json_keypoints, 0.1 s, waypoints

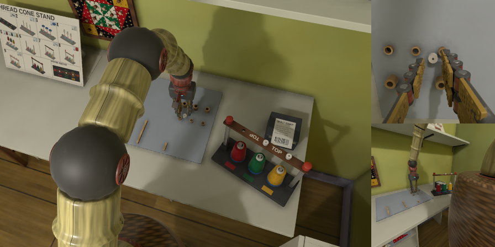R 627 -226 887, 0 0 -100, 35 94 1, 28. Base. Camera -16 -197 1931, 49 -2 -87, -13 -99 -4
{"arm": {"points": [626.7, -226.7, 1006.7, 619.0, -248.6, 886.5, 635.6, -203.8, 886.8]}, "base": [0.0, 0.0, 0.000]}

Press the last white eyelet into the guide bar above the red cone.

{"arm": {"points": [627.6, -226.5, 982.9, 619.3, -248.7, 862.9, 636.2, -204.0, 863.0]}, "base": [-0.2, 0.5, 0.001]}
